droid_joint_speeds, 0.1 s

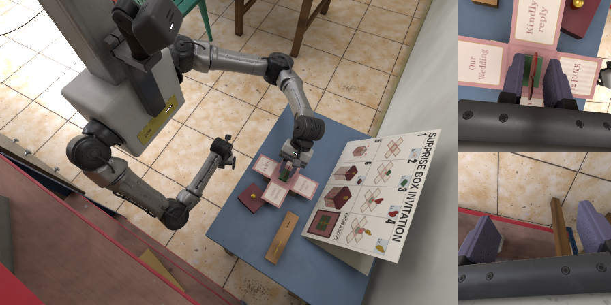R joints 36 5 -84 103 39 -100 154, 279 90 600, -4 0 -100, 90 44 -3, 94. L joints 73 35 -68 92 -83 74 -38, 568 88 878, 0 -57 -82, -100 1 0, 26. Torso joints 185. Base. Camera 591 -287 1687, -26 37 -89, 85 52 -4

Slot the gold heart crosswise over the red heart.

[0.00, 0.00, 0.00, 0.01, 0.00, 0.00, 0.00, 0.00, 0.18, -0.18, 0.09, -0.15, 0.11, 0.10, 0.09, 0.64, 0.000, 0.000, 0.000, 0.00]
